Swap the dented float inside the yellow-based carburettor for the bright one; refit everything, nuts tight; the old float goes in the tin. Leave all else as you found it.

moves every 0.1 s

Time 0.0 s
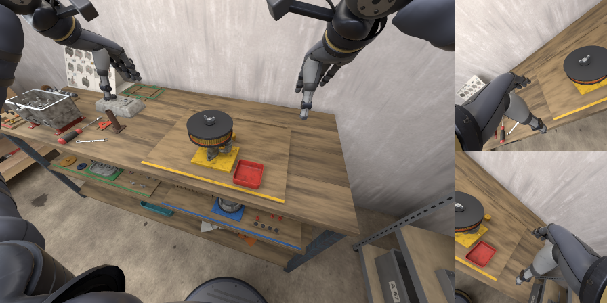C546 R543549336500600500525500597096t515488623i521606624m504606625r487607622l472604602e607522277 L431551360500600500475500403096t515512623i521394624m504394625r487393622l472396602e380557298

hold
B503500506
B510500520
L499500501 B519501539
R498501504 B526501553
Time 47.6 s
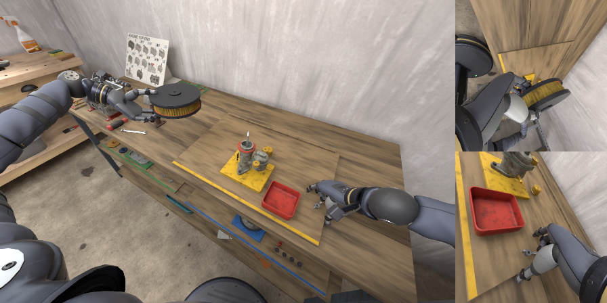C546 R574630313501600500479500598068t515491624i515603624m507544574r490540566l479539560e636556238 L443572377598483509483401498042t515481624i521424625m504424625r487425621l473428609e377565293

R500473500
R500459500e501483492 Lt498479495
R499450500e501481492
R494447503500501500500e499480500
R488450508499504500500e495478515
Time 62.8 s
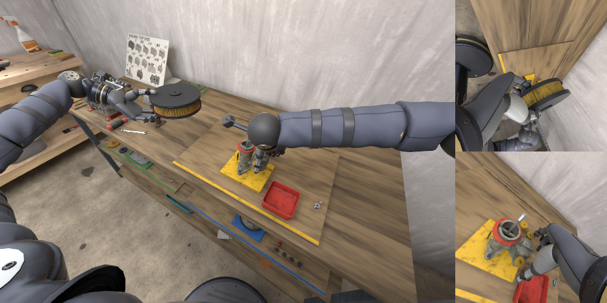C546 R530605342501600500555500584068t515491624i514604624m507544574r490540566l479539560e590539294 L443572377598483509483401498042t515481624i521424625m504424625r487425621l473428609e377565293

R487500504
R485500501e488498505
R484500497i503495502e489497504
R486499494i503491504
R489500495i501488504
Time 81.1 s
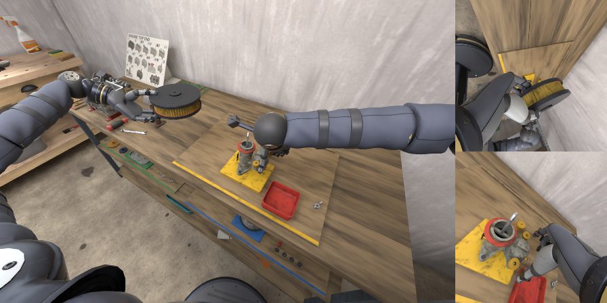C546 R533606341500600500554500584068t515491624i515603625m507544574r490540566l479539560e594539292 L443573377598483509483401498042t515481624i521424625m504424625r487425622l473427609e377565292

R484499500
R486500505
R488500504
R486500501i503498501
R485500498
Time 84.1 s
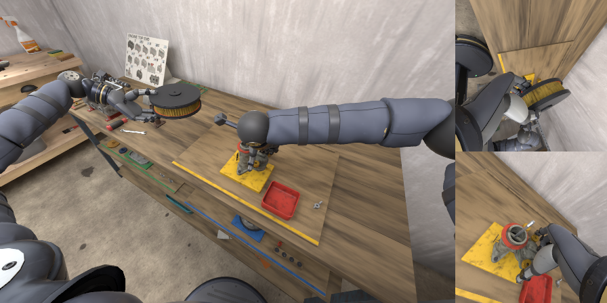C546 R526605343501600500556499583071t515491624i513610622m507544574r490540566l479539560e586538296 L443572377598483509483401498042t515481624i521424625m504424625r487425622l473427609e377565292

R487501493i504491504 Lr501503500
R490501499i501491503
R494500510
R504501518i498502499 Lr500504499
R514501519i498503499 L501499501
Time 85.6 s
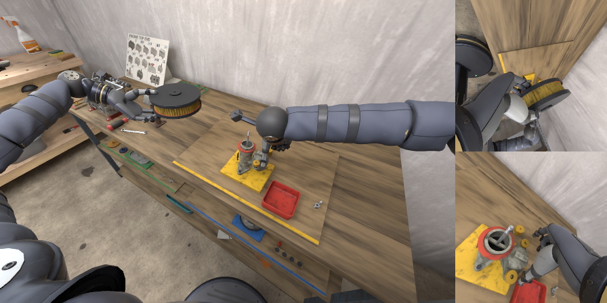C546 R537605347500600500555500584067t509492623i515603625m507544574r490540566l479539560e593539293 L443572377598483509483401498042t515481624i521424625m504424625r487425622l473427609e377565293

R505501491t501506502 Lr500503500
Rt506498500
Rt507495500
Rt504496499 Lr500504499
hold
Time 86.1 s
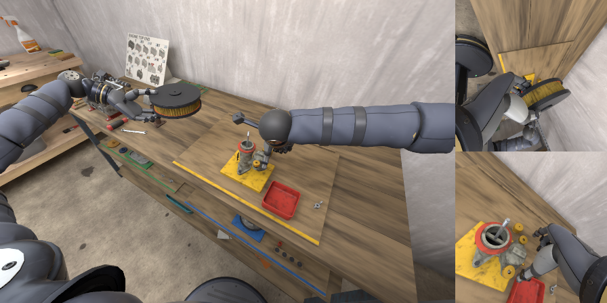C546 R537605345501600500554500584067t515492624i515603625m507544574r490540566l479539560e596538292 L443572377598483509483401498042t515481624i521424625m504424625r487425622l473427609e377565293

hold
hold
hold
hold
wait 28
Lr501503500
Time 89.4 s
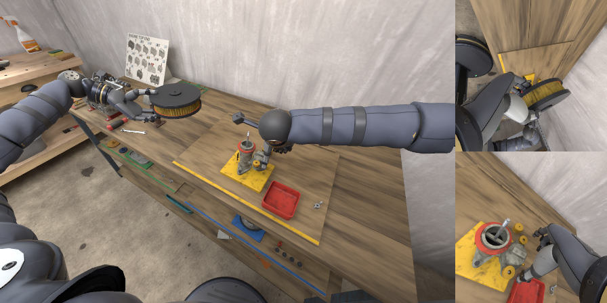C546 R537605345501600500554500584068t515490624i515603625m507544574r490540566l479539560e595539291 L443572377598483509483401498042t515481624i521424625m504424625r487425622l473427609e377565293

hold
hold
Lt499479495r500504499
hold
R495500494
R488499486
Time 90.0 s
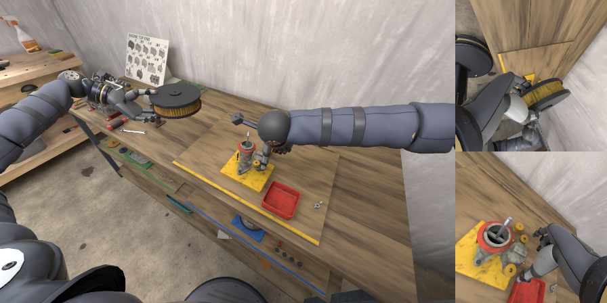C546 R536606344500600500555500584068t515490624i515603625m507544574r490540566l479539560e595538292 L443572377598483509483401498042t515481624i521424625m504424625r487425622l473427609e377565293

R484499487
R484499496e487497506
R485500503
R487499505
R487500503
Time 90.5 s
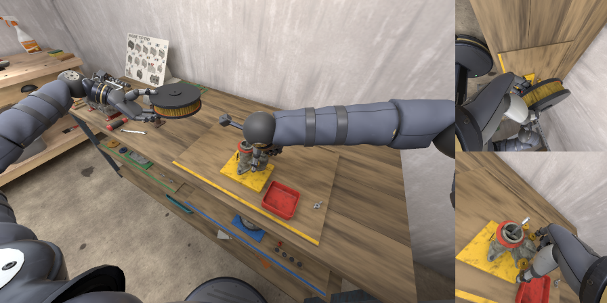C546 R529605343501600500555500583069t515490624i513606623m507544574r490540566l479539560e589538295 L443572377598483509483401498042t515481624i521424625m504424625r487425622l473427609e377565293

R485500500
R485500496i503494502
R487500493i503490504
R489500497i502488504
R491500506i500488504
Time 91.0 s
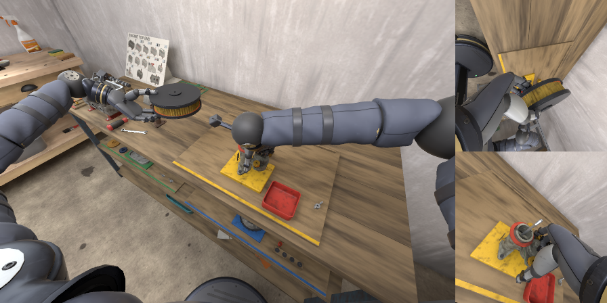C546 R522605343501600500555500584067t515491624i517601625m507544574r490540566l479539560e584539297 L443572377598483509483401498042t515481624i521424625m504424625r487425622l473427609e378565293

R500499515i499497501
R510500519i498503499
R517501514e511499496
R518501502i499503499e514496494
R515499495
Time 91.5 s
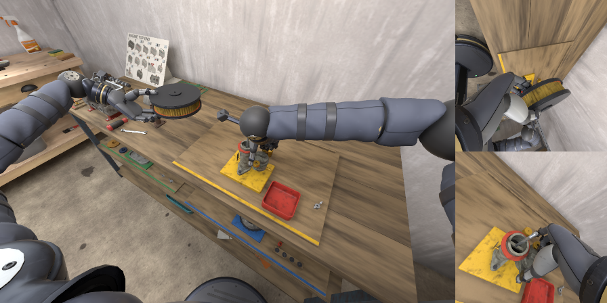C546 R527606349500600499554500584068t515490623i515603625m507544574r490540566l479539560e586539296 L443573377598483509483401498042t515481624i521424625m504424625r487425622l473427609e377565292

R513499494
R514499496
R516500498t491502501
R517500501t488505501
R517500504t486511503 Lt500478495
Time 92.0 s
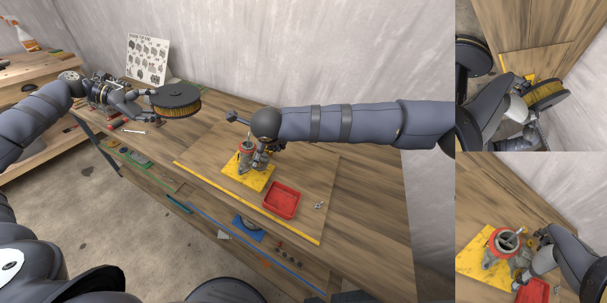C546 R534606348500600499555500584082t518477618i515603625m507544574r490540566l479539560e592539294 L443572377598483509483401498042t515481624i521424625m504424625r487425622l473427609e378565293

R515500501t487518505
R512501494t494520506
R501500485t502506502
R490498479t505497500
R483498484t506495499
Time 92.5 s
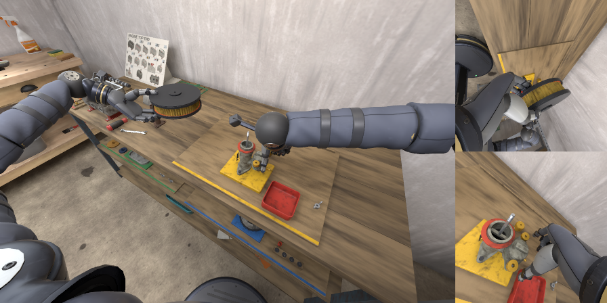C546 R534605342500600500554500584065t513493624i515603625m507544574r490540566l479539560e594539292 L443573377598483509483401498042t515481624i521424625m504424625r487425622l473427609e377565293

R483499496e485497507
R485500504t502498500 L500499500
R487500506
R487500502
R485500499i503497502
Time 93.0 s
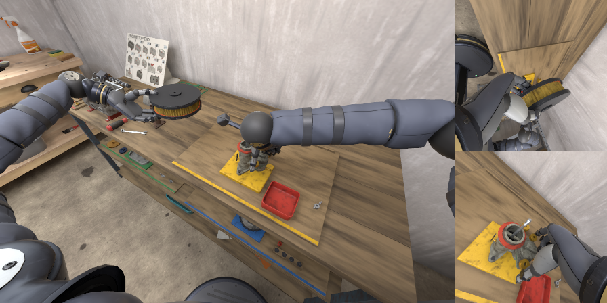C546 R527605343501600500555500583071t515490624i512609622m507544574r490540566l479539560e587538295 L443573377598483509483401498042t515481624i521424625m504424625r487425622l473427609e377565292

R484500496i504494503
R486501493i504490504 Lm500509498
R489501497i502488504
R492500506i499489503
R500499515i499498501
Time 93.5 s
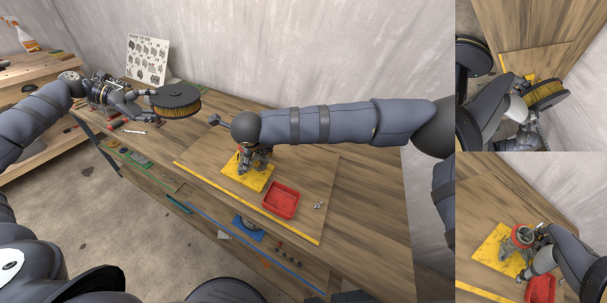C546 R522606345501600500554500584066t515490624i517598626m507544574r490540566l479539560e583539298 L443573377598483509483401498042t515481624i521424625m504424625r487425622l473427609e377565293

R510501519i498503499
R516501514i499504499
R517500502i499503499e514497494
R515499495e513496494
R513499494e513497494
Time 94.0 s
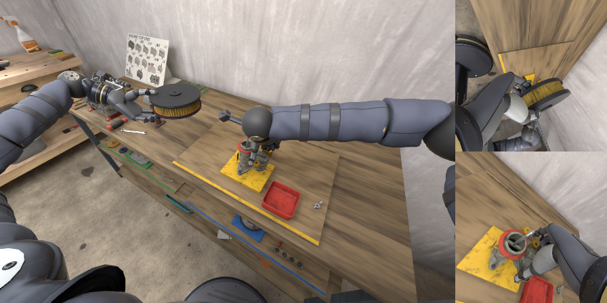C546 R529606348500600500555500584069t521490624i515603625m507544574r490540566l479539560e587539296 L443573377598483509483401498042t515481624i521424625m504424625r487425622l473427609e377565293

R514500496t496501500
R516500498t491502500
R517500501t487504501
R518500504 L504498499
R517500500t485513504
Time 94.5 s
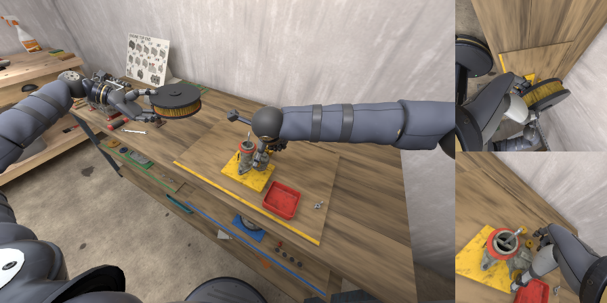C546 R535605348500600499555500584083t518476618i515603625m507544574r490540566l479539560e592539294 L443573377598483509483401498042t515481624i521424625m504424625r487425622l473427609e378565293

R516501493t484521506
R510502491t493520505
R502500494t502503501 L499499500
Rt507496500
Rt507494499
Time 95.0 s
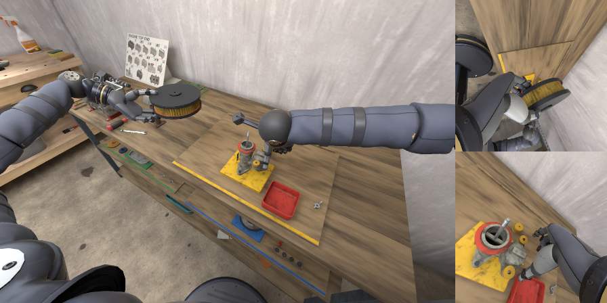C546 R537606345501600500554500584066t513493624i515603625m507544574r490540566l479539560e596539292 L443573377598483509483401498042t515481624i521424625m504424625r487425622l473427609e378565293

hold
Rt501498500
hold
hold
hold
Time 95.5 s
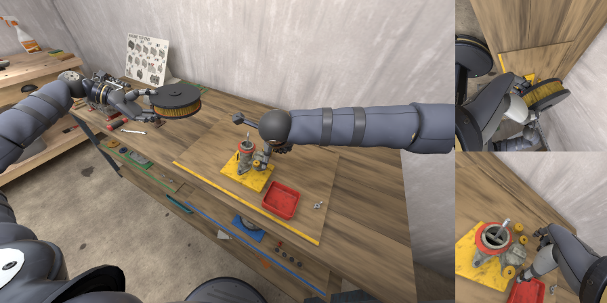C546 R537606345501600500554500584068t515490624i515603625m507544574r490540566l479539560e595539292 L443573377598483509483401498042t515481624i521424625m504424625r487425622l473427609e377565293

Lm501509498
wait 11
Li499512499
hold
hold
Lt499479495i500513498
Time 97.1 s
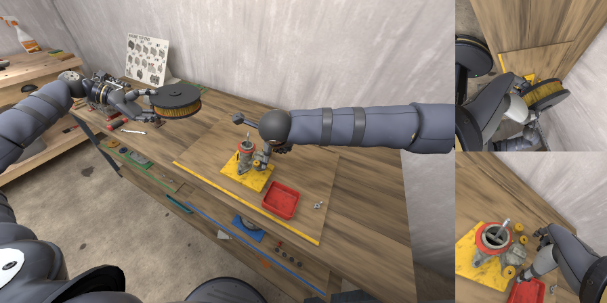C546 R537606345501600500554500584068t515490624i515603625m507544574r490540566l479539560e595539292 L443573377598483509483401498042t515480624i520424626m505424625r487425622l473427609e377565293

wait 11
Lr500503500
hold
hold
Lr500504499
hold
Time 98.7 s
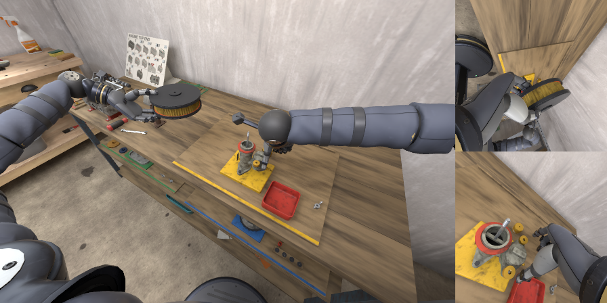C546 R537606345501600500554500584068t515490624i515603625m507544574r490540566l479539560e595539292 L443573377598483509483401498042t515481624i521424626m505424625r487425622l473427609e377565293

hold
R493499491
R485499484
R482499489e487496506
R484499499
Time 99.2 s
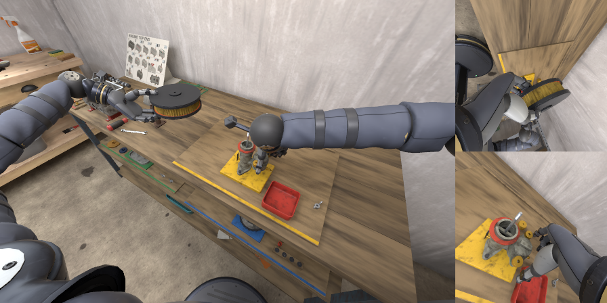C546 R531606342501600500554500584068t515490624i515603625m507544574r490540566l479539560e592538293 L443573377598483509483401498042t515481624i521424626m505424625r487425622l473427609e377566293

R487499505
R488500505
R486500502
R484500498i503496502
R485500494i504492503
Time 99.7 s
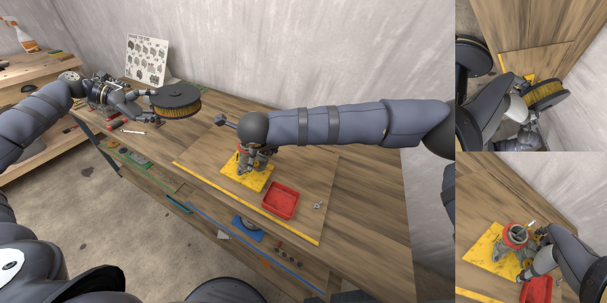C546 R525606343501600500555500583072t515490624i515612621m507544574r490540566l479539560e586539296 L443573377598483509483401498042t515481624i521424626m505424625r487425622l473427609e377565292

R488500494i503488505
R491500501i500487505
R495500510i499491503
R504500517i498500500 L501498499
R513501518i499504498
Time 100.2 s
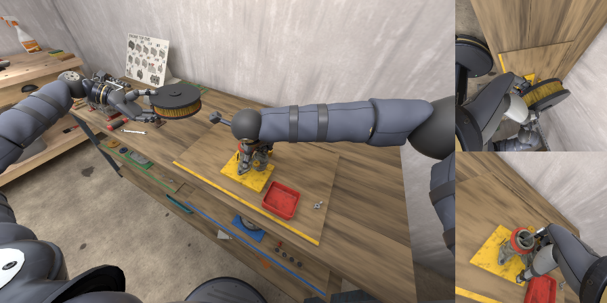C546 R523606347501600500554500584066t515490624i516599626m507544574r490540566l479539560e583540297 L443573377598483509483401498042t515481624i521424626m505424625r487425622l473427609e377565292

R517500510i499505498e512498495 Lr501503500
R516500499e513496494
R515499494
R513499494 Lr500504499
R515500497
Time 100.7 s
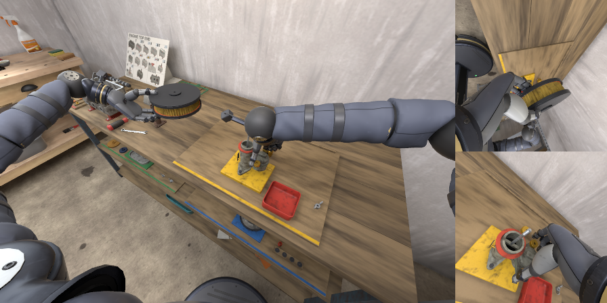C546 R530606348500600500555500584069t524487623i515599626m507544574r490540566l479539560e589539295 L443573377598483509483401498042t515481624i521424626m505424625r487425622l473427609e378565292

R517500499t490503501 Lm500509498
R517500502t487506502
R517501503t486511503 L504498499
R516501498t484518506
R512502490t489522507
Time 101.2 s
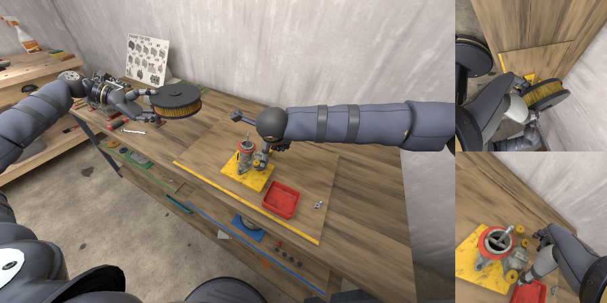C546 R536606347500600500555500584065t510491623i515599626m507544574r490540566l479539560e593539293 L443572377598483509483401498042t515481624i521424626m504424625r487425622l473427609e377565293

R498501483t498509503 L500499501
R486498481t505498500
R481497489t507495499e487496506 Lr500503500
R483499499t505495499e485497507
R487501505e487499506 Li500513498
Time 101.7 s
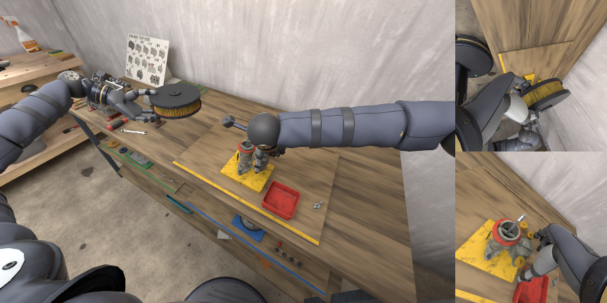C546 R531606342501600500555500583066t515491624i512600625m507544574r490540566l479539560e591538294 L443572377598483509483401498042t515481624i521424626m504424625r487425622l473427609e377565293

R487501505i502504499 Lr501504499
R484500502i504503500
R482500499i506501500
R483501495i506496502
R487501494i505491504 L499499499r500503500
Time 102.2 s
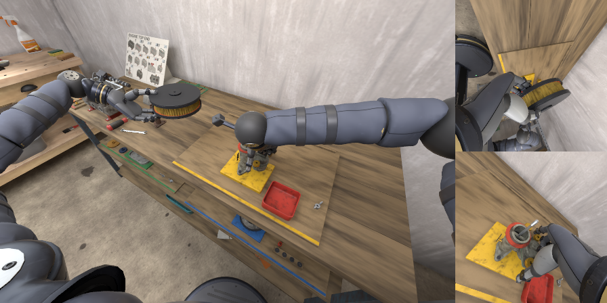C546 R524605342501600500555500584071t515491624i517610622m507544574r490540566l479539560e585538296 L443573377598483509483401498042t515481624i521424626m504424625r488425622l473427609e378565292

R490500501i501489504
R495500511i500493502
R504500518i498499500 Lr500504499
R514501518i498502499 L501499501
R518500509i498503499
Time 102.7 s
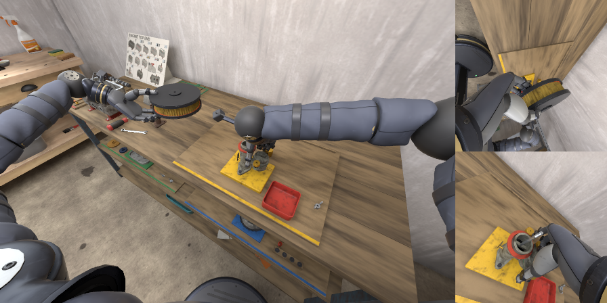C546 R526606349501600499555500584067t515491624i516602625m507544574r490540566l479539560e584540297 L443573377598483509483401498042t515481624i521424626m504424625r487425622l473427609e378565292

R517500498 L502498499
R514499494e513496494 L500498498
R512499495e510496495
R514500497t493501500e512497494
R517500499t490503500
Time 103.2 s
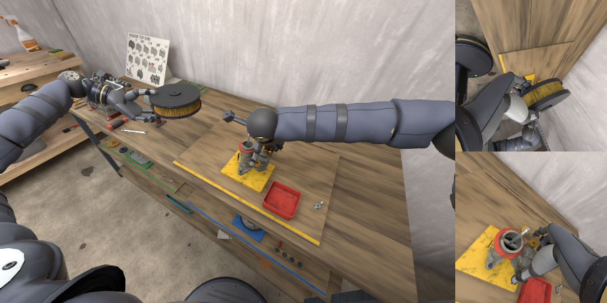C546 R531606347500600500555500584073t524486622i515603624m507544574r490540566l479539560e590539294 L443573377598483509483401498042t515481624i521424626m504424625r487425622l473427609e378565292

R518500502t487506501
R517500504t486512503 L504497499
R518500499t484515504
R517501494t484519505 L504500502
R508502493t495512503
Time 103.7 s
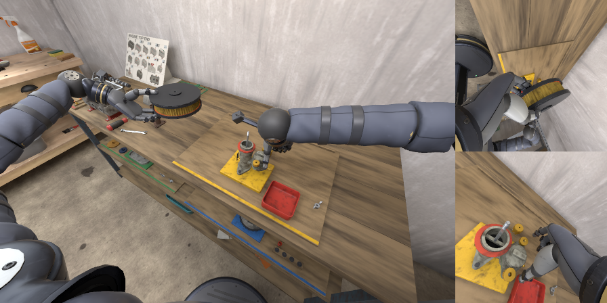C546 R537606345500600500555500584064t508495624i515603624m507544574r490540566l479539560e594538292 L443572377598483509483401498042t515481624i521424626m504424625r487425622l473427609e377565292

Rt504500500 L499499499
Rt507495499 Lr500503500
hold
Rt503497500
Lr500504499
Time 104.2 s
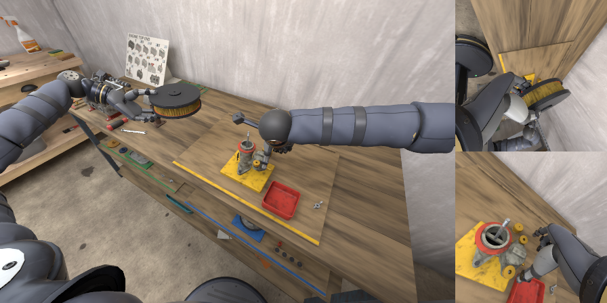C546 R537605345501600500554500584068t514491624i515603624m507544574r490540566l479539560e595538292 L443572377598483509483401498042t515481624i521424626m504424625r487425622l473427609e377565293

hold
Lt498479495
hold
hold
Lt499479495
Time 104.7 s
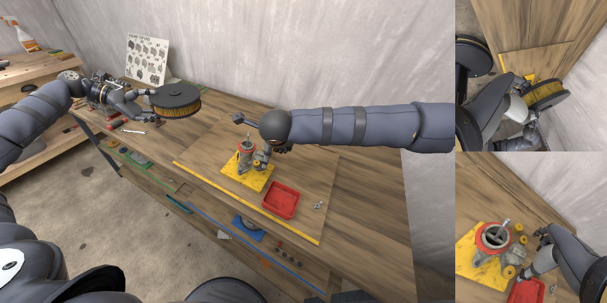C546 R537605345501600500554500584068t515491624i515603624m507544574r490540566l479539560e595538291 L443572377598483509483401498042t515481624i521424626m504424625r487425622l473427609e377565292

hold
R500500499 Ll499501500
hold
hold
Ll500501500
Lr501503500
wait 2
Lm500509497r500504499
Ll501501500
hold
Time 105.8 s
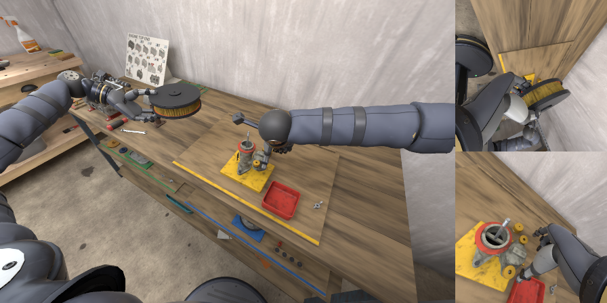C546 R537606345501600500554500584068t515491624i515603624m507544574r490540566l479539560e595538291 L443572377598483509483401498042t515481624i521424626m504424625r487425622l473427609e377565292

hold
Lr500503500
hold
hold
Lr500504499
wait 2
Ll499500500
Lr501503500
hold
Ll500501500
Ll501501500
Lr500504499
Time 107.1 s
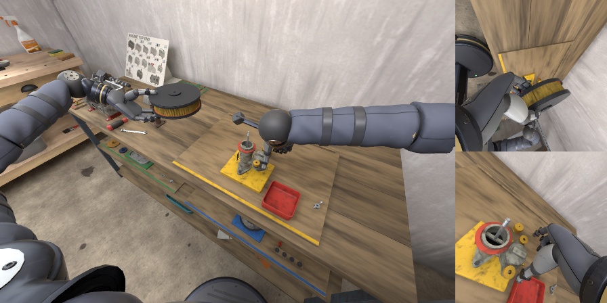C546 R537606345501600500554500584068t515491624i515603624m507544574r490540566l479539560e595538291 L443572377598483509483401498042t515481624i521424626m504424625r487424622l473427609e377565292

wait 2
Lr500503500
Lm500509498
Lt500479495
Lr500504499
Li500513497m501509498
R494499493
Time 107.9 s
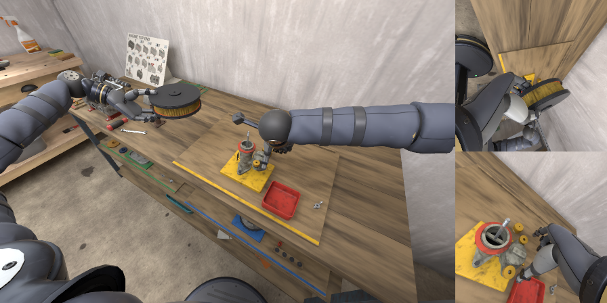C546 R537606345501600500554500584068t515491624i515603624m507544574r490540566l479539560e595538291 L443572377598483509483401498042t515481624i521424626m504424625r487425622l473427609e377565292

R487499485 Ll499500500
R483499488 Lt499479495
R483499498 Li500513498
R486500504 Lr500503500l500501500
R488500504e488498505 L501499500
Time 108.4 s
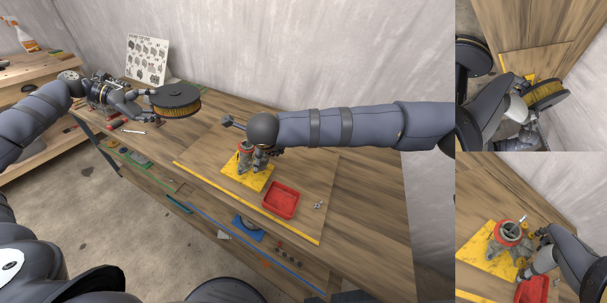C546 R530605342501600500555500584069t515491624i514605624m507544574r490540566l479539560e590539294 L443572377598483509483401498042t515481624i521424625m504424625r487425622l472427609e377565293

R487500501e487497505 Lm500509498
R485499499i503495502 Lr501504499
R485500496i503492503 Ll500501500
R487500493i503488505
R489500498i500487505 Lr500503500
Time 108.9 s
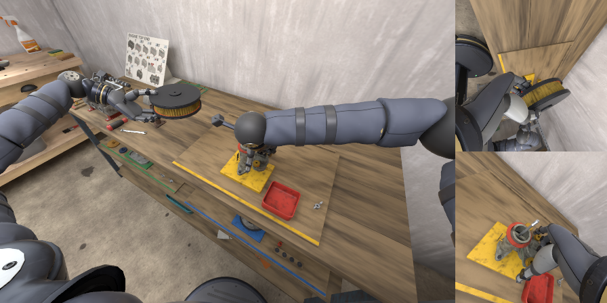C546 R524605342501600500555500584070t515491624i517608623m507544574r490540566l479539560e585538296 L443573377598483509483401498042t515481624i521424625m504424625r487425622l472427610e377565292

R493500508i499489504
R502500517i499499500
R512501520i499503499 Lr500504499
R518501512i499506498
R517500500 Ll500501500
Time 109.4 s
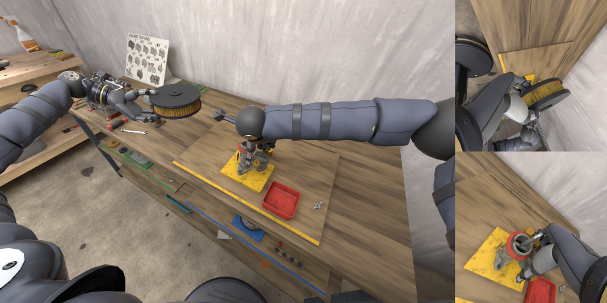C546 R526606349501600499555500584066t515491624i515600626m507544574r490540566l479539560e585540296 L443573377598483509483401498042t515481624i521424625m504424625r487425622l472427610e377565292

R515499494
R513499494e512496494
R514499496t494500500e511495494
R516500498t490502500
R517500502t487504501
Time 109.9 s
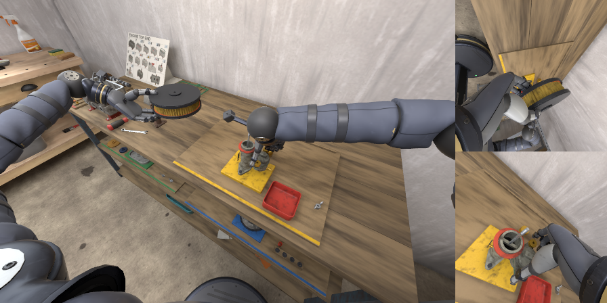C546 R532606347500600500555500584074t526483621i515600626m507544574r490540566l479539560e591539294 L443573377598483509483401498042t515481624i521424625m504424625r487425622l472427610e378565292

R518500504t486509503 L504498499
R517500499t484516505 L504498500
R515501491t485522507
R502502484t494516504
R488499480t503501501 L499499499
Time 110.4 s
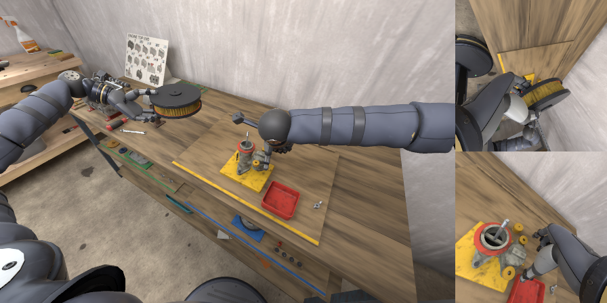C546 R536606344500600500555500584061t507496624i515600626m507544574r490540566l479539560e595538291 L443572377598483509483401498042t515481624i521424625m504424625r487425622l472427610e377565292

R481498487t507495500
R482499498t507494499
R486500504e485499507
R487500505i501503499e486498506
R485500503 L500499500
